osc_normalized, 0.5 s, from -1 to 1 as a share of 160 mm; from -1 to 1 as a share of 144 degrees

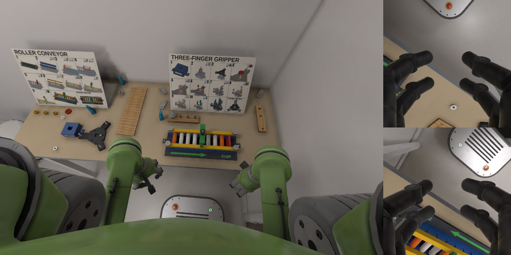R 218 -180 152, 0 0 -100, -64 77 0, 33, tips 18 -24 147, 18 25 146, -18 24 146, -18 -24 146. L 215 180 150, 1 0 -100, -63 78 -1, 33, tips 18 24 147, 18 -25 147, -18 -24 147, -18 24 146. Base. Camera 94 5 799, 47 4 -88, 8 -100 0

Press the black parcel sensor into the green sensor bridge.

done
